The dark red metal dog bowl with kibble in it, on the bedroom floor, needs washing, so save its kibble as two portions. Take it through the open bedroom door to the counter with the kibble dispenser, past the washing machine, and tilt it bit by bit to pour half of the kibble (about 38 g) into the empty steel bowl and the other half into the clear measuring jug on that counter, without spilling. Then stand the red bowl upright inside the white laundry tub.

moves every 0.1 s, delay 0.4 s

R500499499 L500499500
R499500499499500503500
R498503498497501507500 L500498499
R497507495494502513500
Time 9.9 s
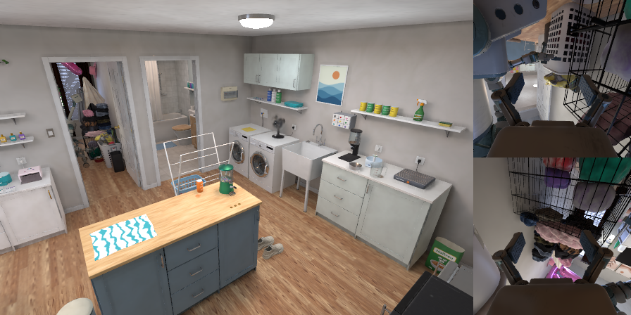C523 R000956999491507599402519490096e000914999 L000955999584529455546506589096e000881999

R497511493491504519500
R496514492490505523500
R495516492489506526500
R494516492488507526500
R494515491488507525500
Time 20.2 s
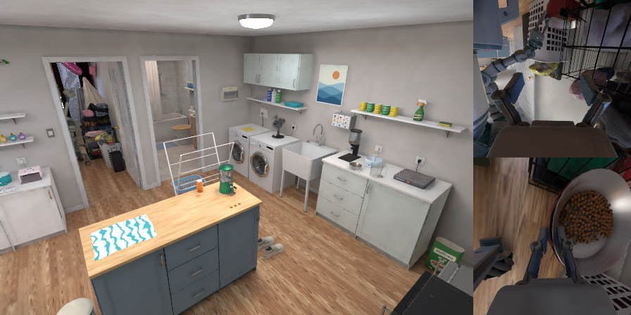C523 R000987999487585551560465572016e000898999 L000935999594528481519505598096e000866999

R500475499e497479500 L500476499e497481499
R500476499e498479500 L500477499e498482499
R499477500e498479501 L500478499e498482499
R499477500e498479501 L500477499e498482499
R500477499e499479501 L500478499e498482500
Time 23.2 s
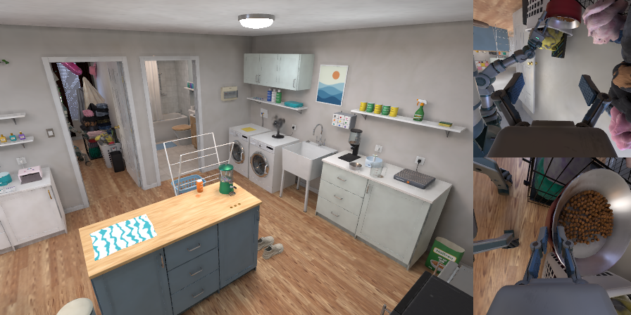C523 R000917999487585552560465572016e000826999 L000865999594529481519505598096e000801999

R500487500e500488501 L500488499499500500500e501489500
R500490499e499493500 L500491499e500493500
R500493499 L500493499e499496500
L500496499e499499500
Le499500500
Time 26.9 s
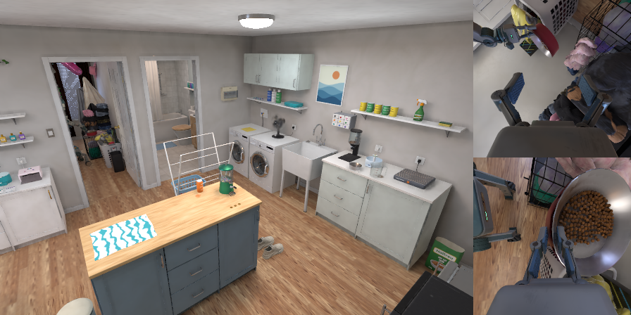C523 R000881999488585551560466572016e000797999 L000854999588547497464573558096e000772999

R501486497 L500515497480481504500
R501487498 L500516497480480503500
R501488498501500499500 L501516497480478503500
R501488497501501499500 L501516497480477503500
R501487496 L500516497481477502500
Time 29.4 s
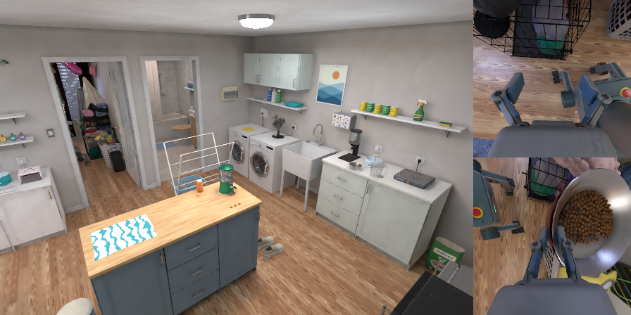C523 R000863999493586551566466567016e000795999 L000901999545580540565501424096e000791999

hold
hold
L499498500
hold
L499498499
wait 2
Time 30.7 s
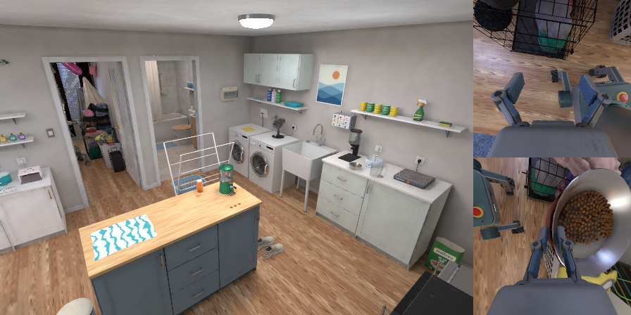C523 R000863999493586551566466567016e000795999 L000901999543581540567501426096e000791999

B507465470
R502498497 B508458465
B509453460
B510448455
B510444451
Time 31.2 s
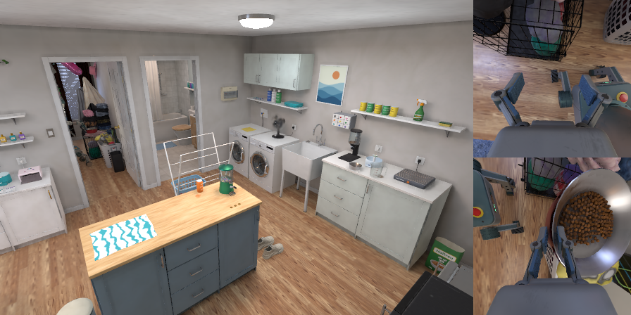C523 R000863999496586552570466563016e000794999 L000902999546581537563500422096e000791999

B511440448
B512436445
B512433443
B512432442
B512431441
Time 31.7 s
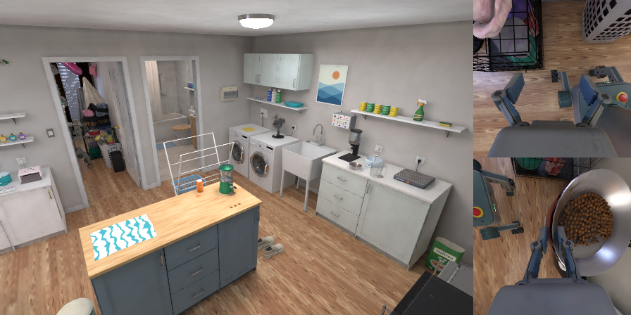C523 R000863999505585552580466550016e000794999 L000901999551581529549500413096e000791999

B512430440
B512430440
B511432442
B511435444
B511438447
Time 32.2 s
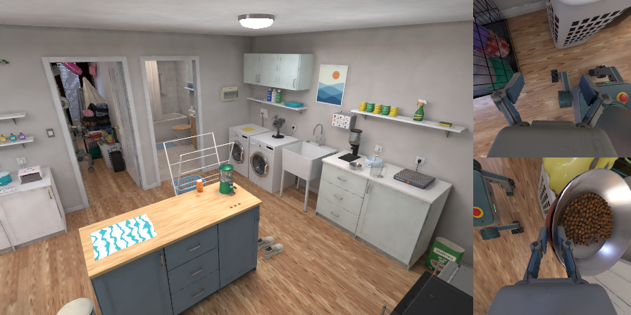C523 R000863999516585549589466531016e000794999 L000901999556581517528501404096e000791999

B511441450
L499499501 B510445453
B509450457
B508456462
B508462467
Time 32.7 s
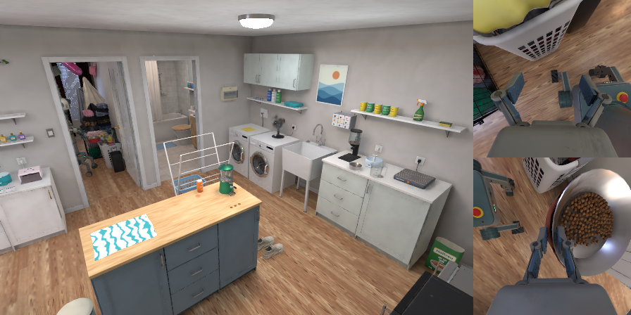C523 R000863999526585545593466511016e000795999 L000901999559581505507501400096e000791999

B507468472
B505475478
B503482485
B502489491
B502495496
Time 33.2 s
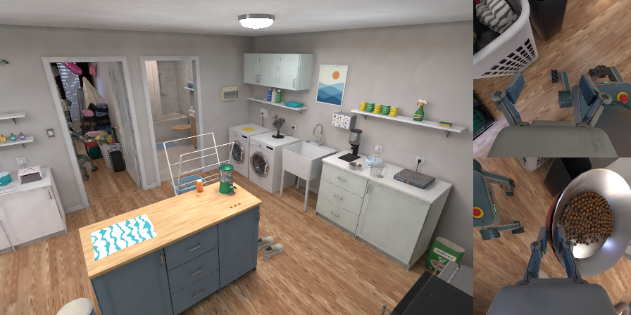C523 R000863999532585541594466498016e000795999 L000901999559581497493501400096e000791999

B506498496
B513498492
B522495486
B532492480
B540490475
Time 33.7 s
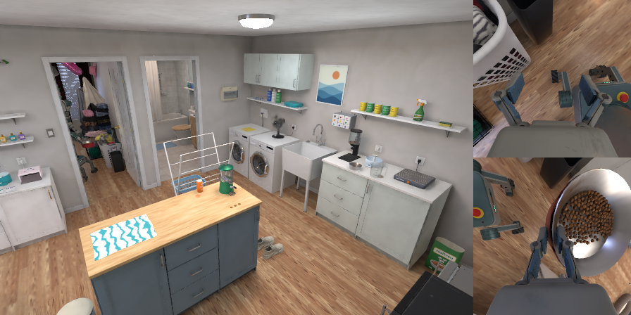C523 R000863999534585539594466493016e000795999 L000901999559581493488501401096e000791999

B546488471
B553486467
B558486464
B562485461
B564484459
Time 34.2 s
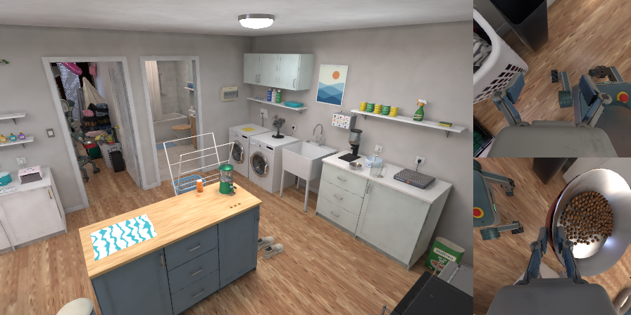C523 R000863999537585536593465486016e000795999 L000901999558581489480500402096e000791999

B566483459
B566483459
B565483459
B562484461
B558485464
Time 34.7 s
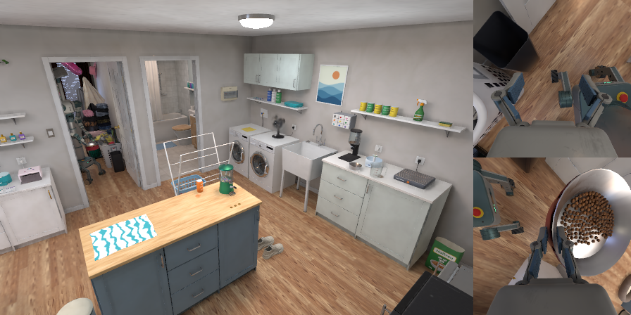C523 R000863999542585531590466473016e000795999 L000901999556581480466500406096e000791999

B553486466
B548488470
B540490475
B533492479
B525494484
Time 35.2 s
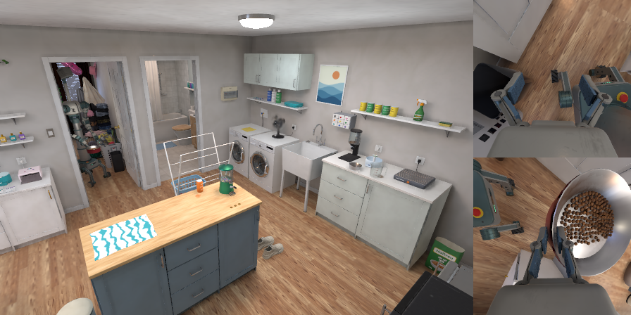C523 R000863999546586525585466461016e000795999 L000901999552581473454501411096e000791999

B516497490
hold
B504501497
B510502493
B519504488
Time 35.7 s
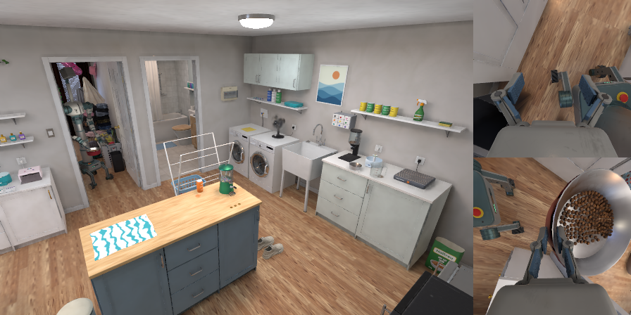C523 R000863999548585521581466453016e000794999 L000901999550581469446501416096e000791999

B528506483
B536508478
B543509474
B549510470
B555512466
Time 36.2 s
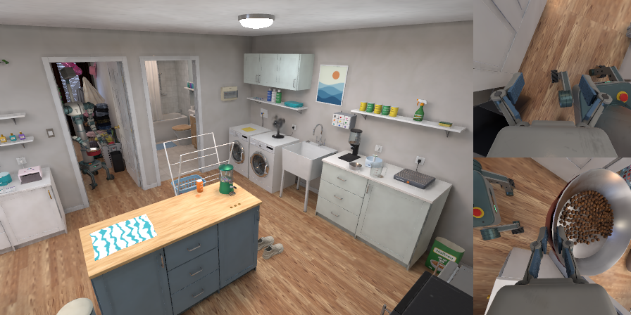C523 R000863999549585519580465450016e000795999 L000901999549581467443501418096e000791999

B560513463
B563513461
B566513460
B568513459
B568513459
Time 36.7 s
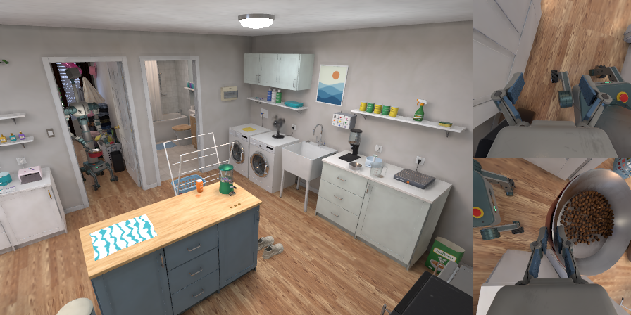C523 R000863999551585513574465442016e000795999 L000901999545581461434501425096e000791999

B567513459
B565513459
B562512462
B558512465
B553511467
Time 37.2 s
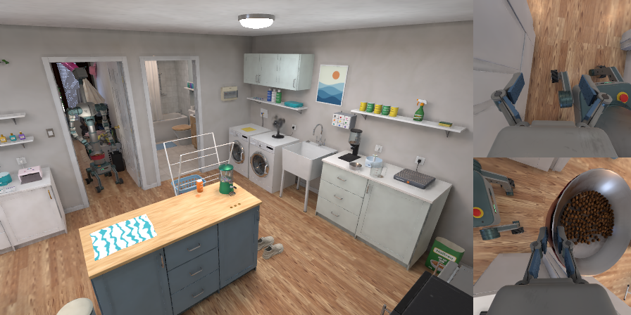C523 R000863999552585505564466431016e000795999 L000901999538581455423500436096e000791999

B547510471
B541509475
B533507479
B526505484
B517504490
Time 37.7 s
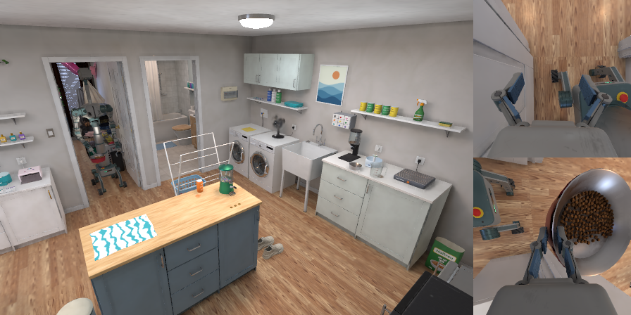C523 R000863999552586499554466423016e000795999 L019901999532581451416500446096e000791999

B508502495
hold
hold
hold
hold
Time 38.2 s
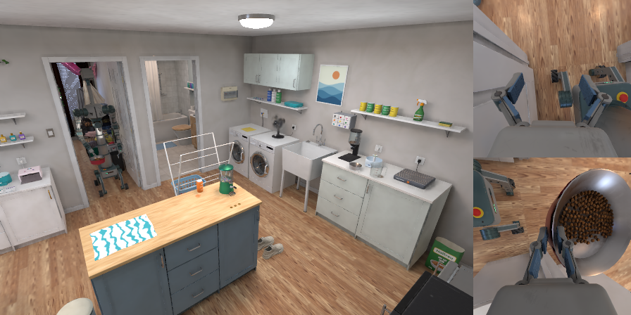C523 R000863999552586495549466420016e000794999 L032901999528581449412500453096e000791999

hold
hold
hold
B501500500
B509500499
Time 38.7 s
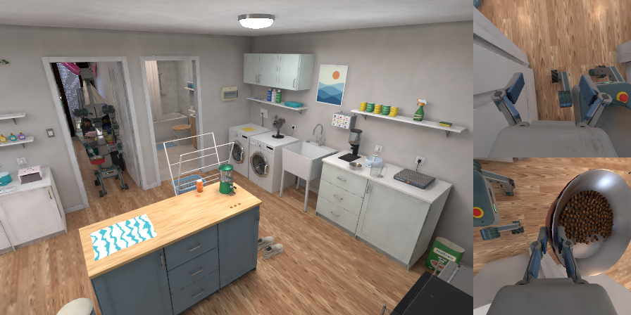C523 R000863999552585495549466420016e000795999 L032901999528581448412501453096e000791999

B523501499
B537501498
B548501497
B555501497
B557502497
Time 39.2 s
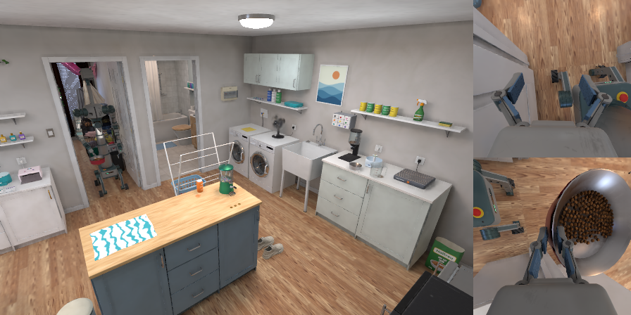C523 R000863999552585494548465420016e000794999 L033901999528580448412501453096e000791999

B553502497
B546501498
B534501499
B519501499
B507500499
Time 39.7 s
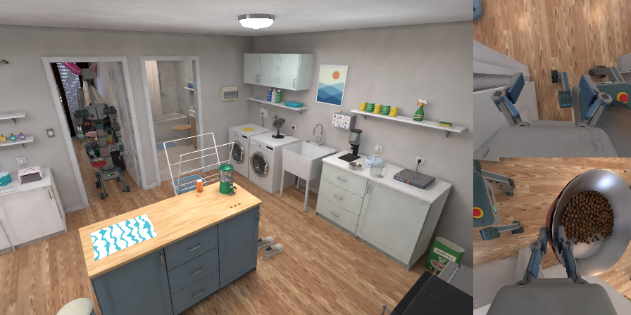C523 R000863999552585494548466419016e000795999 L050901999528581448411501454096e017791999

B505500500
B510500500
B517500500
B524500500
B530500500
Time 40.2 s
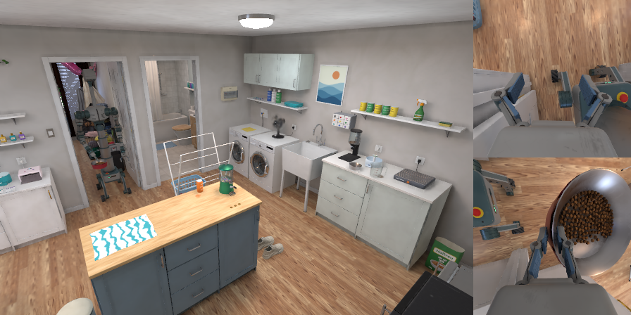C523 R000863999552585494547466419016e000794999 L058901999527581448411500454096e023791999

B535500500
B541500500
B546500500
B551500500
B555500500
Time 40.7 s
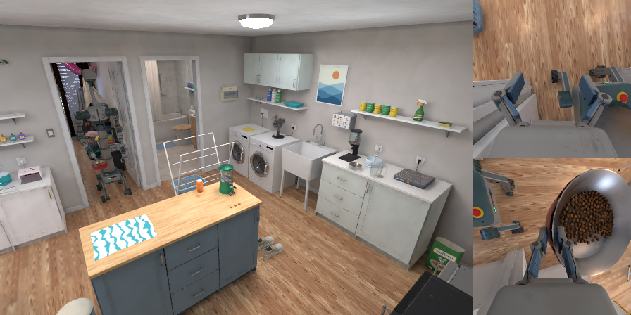C523 R007863999552585494547466419016e000795999 L065901999527581448411501454096e031791999

B559500500
B562500500
B566500499
B568500499
B570500500
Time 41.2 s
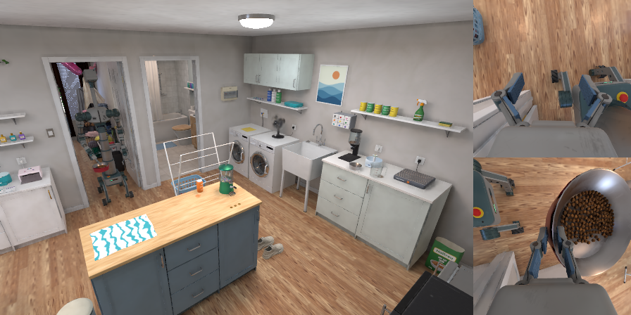C523 R021863999552585494547465419016e000795999 L079901999527581448411501454096e044791999

B571500500
B572500500
B573500500
B571500500
B571500500
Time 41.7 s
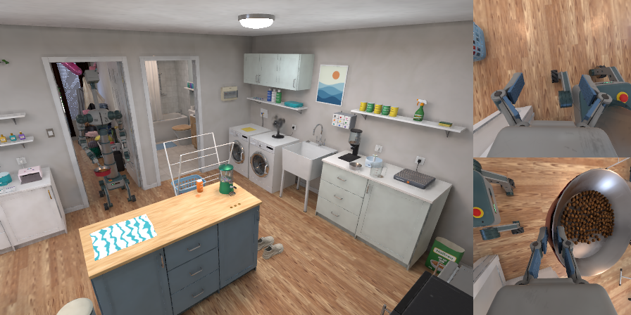C523 R042863999552585494547466419016e000795999 L100901999527581448411501454096e065791999

B570500500
B568500500
B565500499
B562500499
B558500500
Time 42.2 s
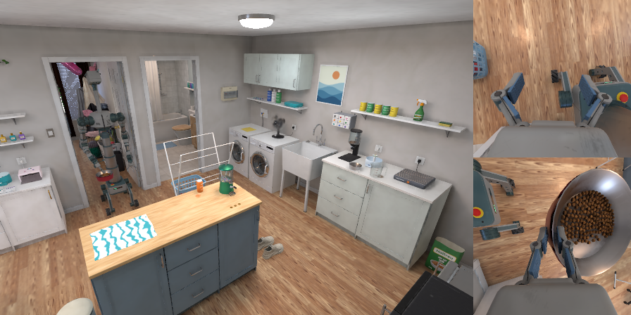C523 R064863968552585494547466419016e000795999 L123901999527581448411501454096e088791999

B555500500
B551500500
B545500500
B540500500
B535500500
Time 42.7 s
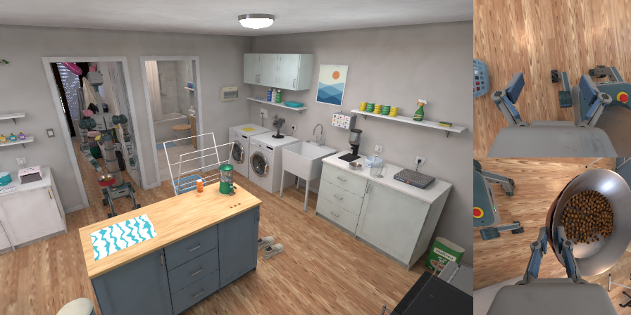C523 R085863939552585494547466419016e006795999 L143901999527581448411501454096e108791999

B529500500
B523500500
B517500500
B511500500
hold
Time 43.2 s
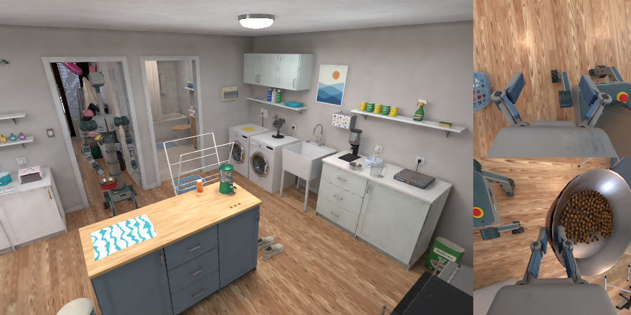C523 R099863918552585494547466419016e021795978 L158901998527581448411501454096e124791999

B504499504
B509497513
B516494523
B523492532
B531491541
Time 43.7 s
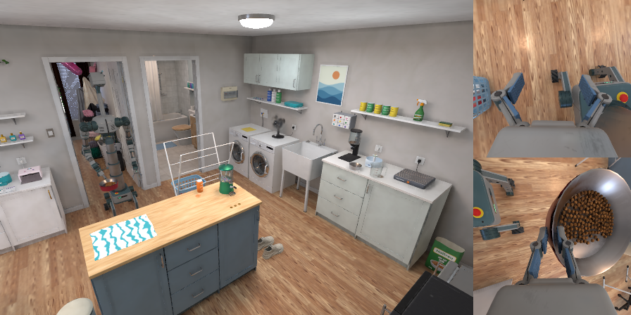C523 R103863912552585494547466419016e024795973 L162901992527581448411501454096e127791999

B537490550
B542489557
B548488564
B552487569
B555487574
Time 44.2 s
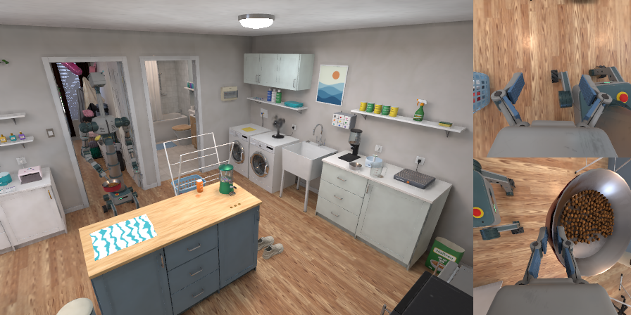C523 R118863903552585500556465425016e034795951 L166901989533581451417501444096e123791999

B557486577
B558486579
B559486579
B559485579
B557485577
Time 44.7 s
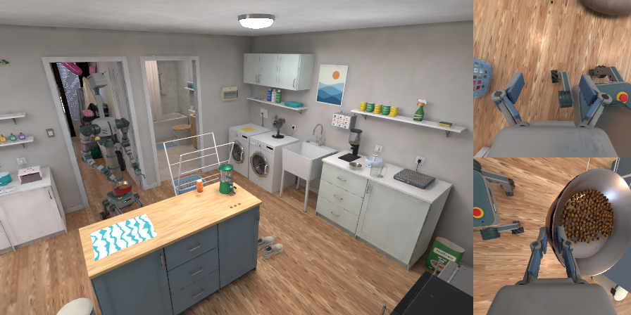C523 R155863888550585513574466442016e063795912 L179901984545581462434501425096e122791999

B554486573
B551487569
B547488564
B543489557
B537490549
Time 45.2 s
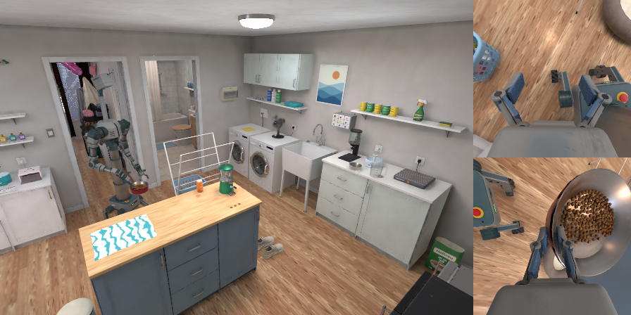C523 R196863883545585527587466464016e096795884 L193901983553581475457501410096e124791999

B530492541
B524493533
B517495523
B509497513
hold
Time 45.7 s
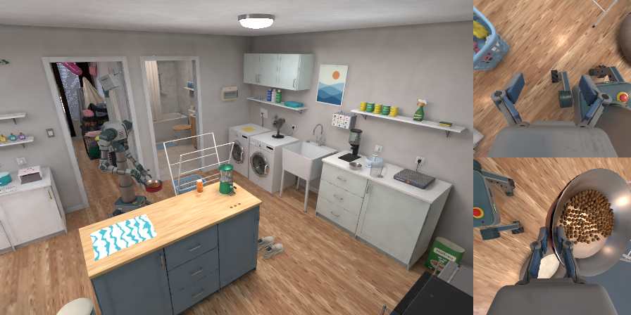C523 R234863890537585537593466487016e139795865 L207901985558581489481501402096e132791999

hold
hold
hold
hold
hold
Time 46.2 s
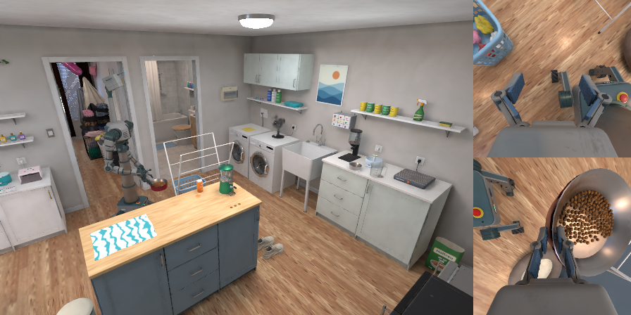C523 R242863892534585539594466492016e147795862 L209901986558581493487501401096e133791996

hold
hold
B504499505
B513496514
B524492525
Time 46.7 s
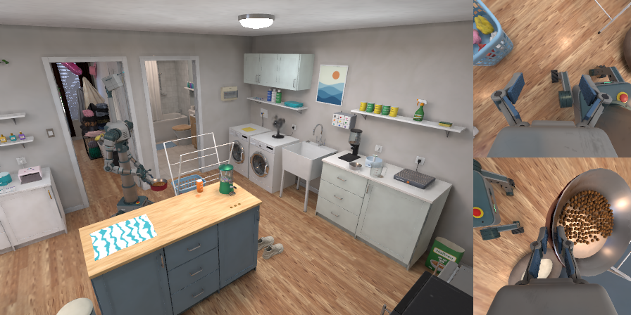C523 R242863893535585539594466492016e147795862 L209901986558581493487501401096e133791996

B534489537
B543487547
B550485554
B556483561
B560483566
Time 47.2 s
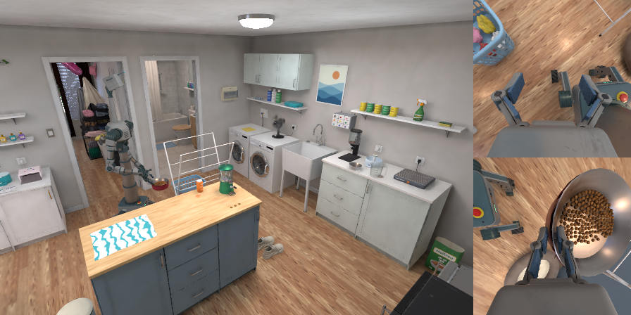C523 R250863896533585540594465498016e161795859 L213901987559581496492500400096e138791991

B562483567
R500498501 B562483567
B560483565
B556484561
B551485555
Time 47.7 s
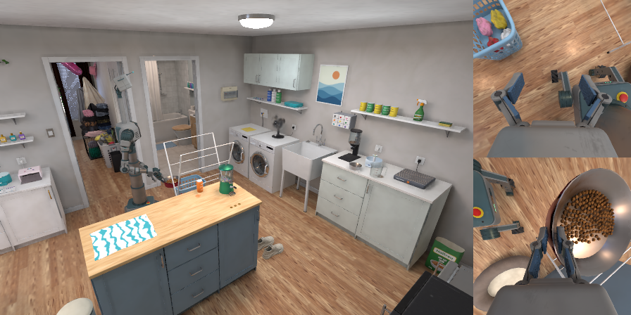C523 R287863910522585547592466519016e209795855 L230901990558581509515501401096e156791978

B543487547
B534489537
B524492526
B513496514
B507499505
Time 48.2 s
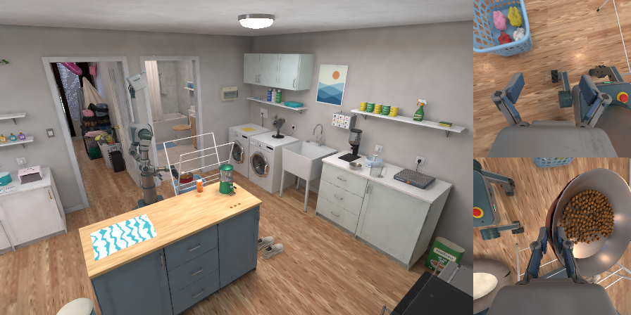C523 R318863931512585551586466538016e248795860 L244901998555581521536501407096e172791971

B514500502
B528500503
B541500506
B550500507
B553500507
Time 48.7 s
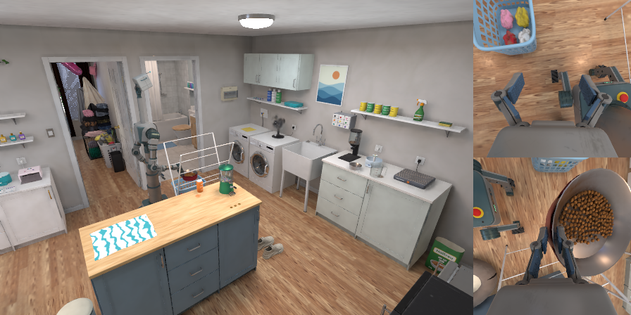C523 R328863942507585552582466545016e265795865 L250901999553581526544501410096e180791969

B549500507
B539500506
B526500504
B511500502
B505500500
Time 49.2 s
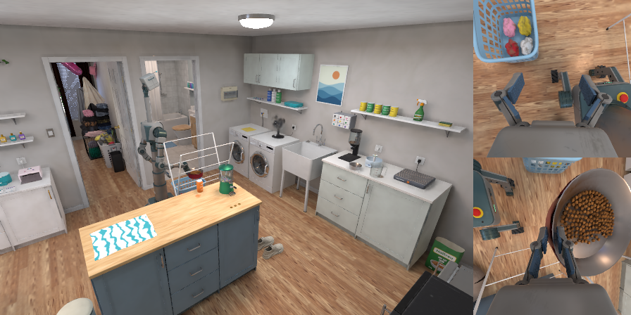C523 R347863957506585552581466547016e286795878 L267901999552581527545501411096e198791980

B507500500
B513500500
B518500500
B524500500
B530500500
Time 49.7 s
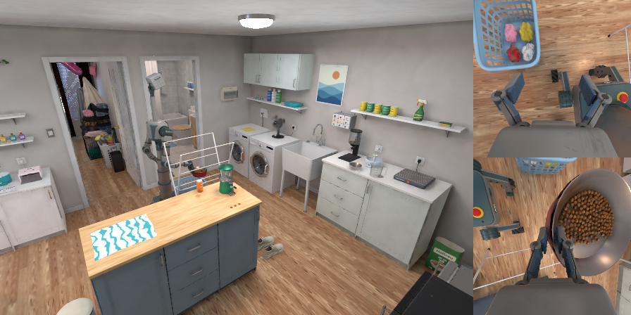C523 R357863965506585552581465548016e297794886 L276901999552581528547501411096e209791987

B535500500
B539500500
B543500500
B548500500
B553500500
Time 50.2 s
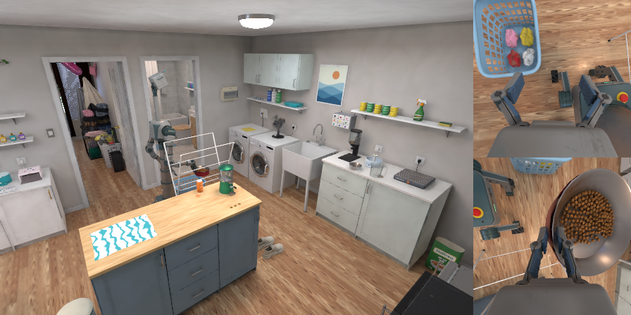C523 R367863973506585552581465548016e309795894 L287901999552581528547501412096e221791996

B556500500
B559500500
B563500500
B565500500
B567500500
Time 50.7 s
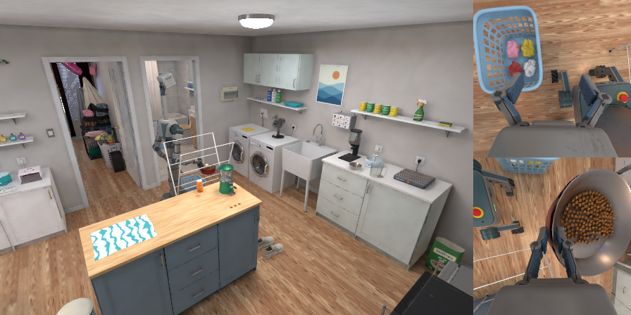C523 R389863988506585552581465548016e331795910 L308901999552581528547501412096e243791999

B570500500
B572500500
B572500500
B572500500
B573500500
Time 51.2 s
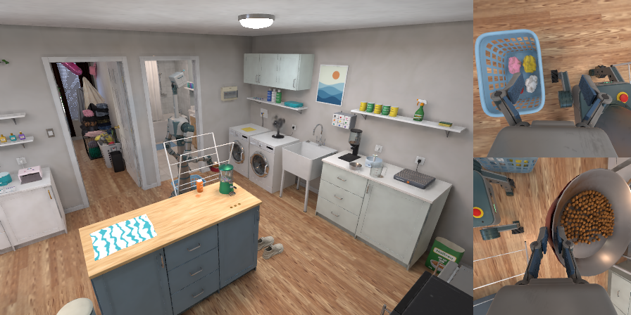C523 R418863999506585552581466548016e361795931 L337901999552581528547501412096e273791999

B574500500
B573500500
B571500500
B570500501
B569500501
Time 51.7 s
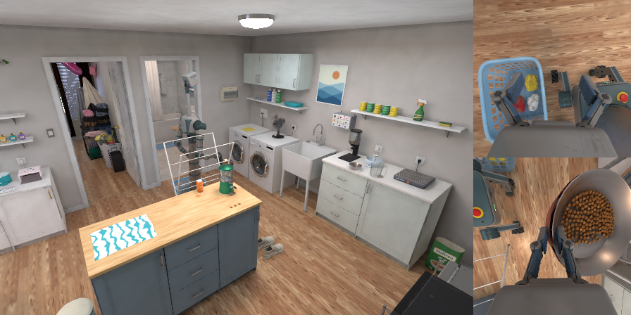C523 R450863999506585552581466548016e394795955 L370901999552581528547501412096e305791999

B566500500
B563500500
B561500500
B558500500
B554500500
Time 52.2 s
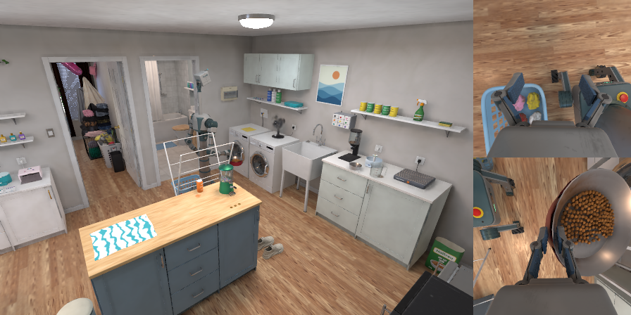C523 R482863999506585552581466548016e425795977 L401901999552581528547501412096e337791999

B551500500
B547500500
B542500500
B537500500
B532500500
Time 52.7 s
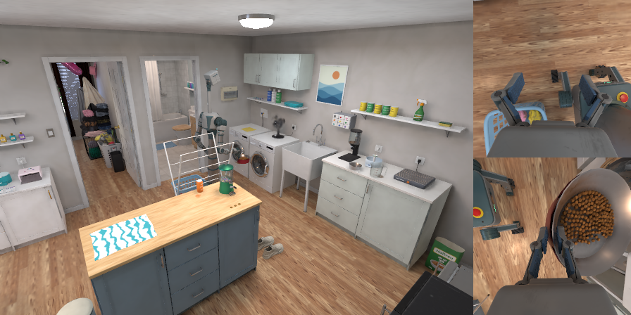C523 R508863999506585552581466548016e451795995 L428901999552581528547501412096e362791999

B527500500
B522500500
B517500500
B512500500
B506500500
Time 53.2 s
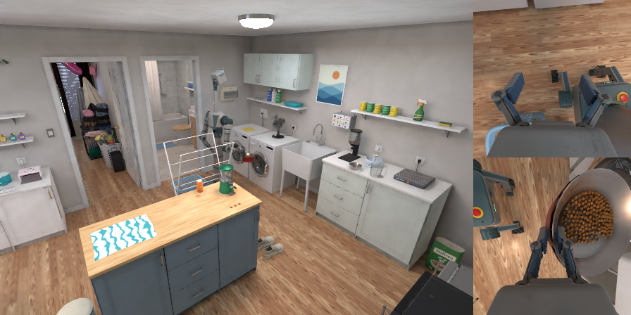C523 R526863999506585552581466548016e467795999 L445901999552581528547501412096e378791999

hold
hold
hold
Re515498487
Re529495475
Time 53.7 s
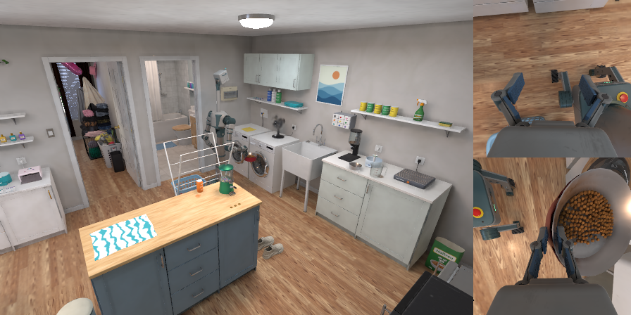C523 R531863999505585552581466548016e471795999 L450901999552581528547501412096e383791999

Re545491465
Re542490471
Re549487472
Re543486479
Re549484481
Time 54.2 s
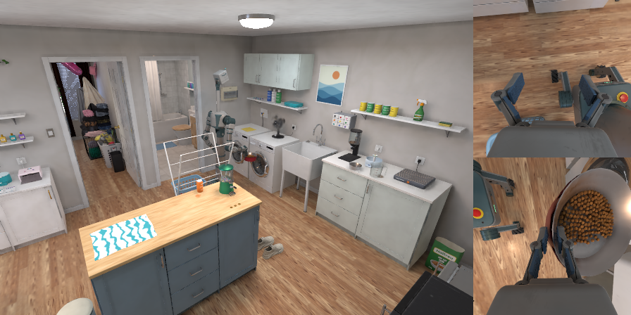C523 R531863999506586551581465548016e476794999 L450901999552581528547500412096e383791999

Re543484487
R499500498501499499500e544483489
R499508490501498499500e526489493
R496518485502496499500
R495527479502496498500
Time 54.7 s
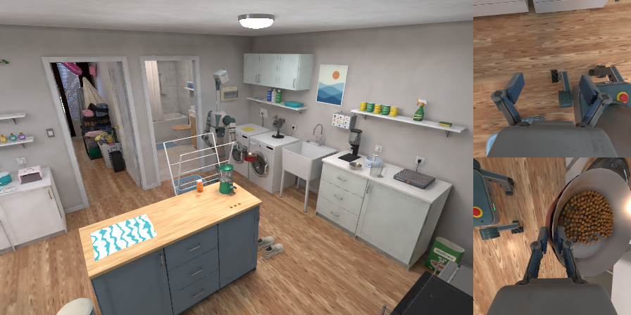C523 R531863999506586551581466548016e494789995 L450901999552581528547501412096e383791999

R494532475502497498500
R493534472502498499500
R493534470502499499500
R493533469502502499500
R492532469503504499500
